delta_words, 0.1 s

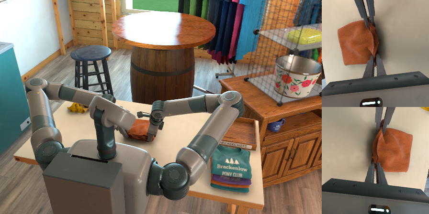R -36 1021 1240, -18 93 31, 20 -28 94, 7. L -167 1020 1267, 29 93 22, -20 28 -94, 8. Base. Camera 1045, 1 55 83, 100 -2 0

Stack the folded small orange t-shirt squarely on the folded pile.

R right 2 up 22 away 3 tipnear 3 close 2 L up 22 away 5 tipnear 3 ccw 1 tipleft 1 close 3 B500500500
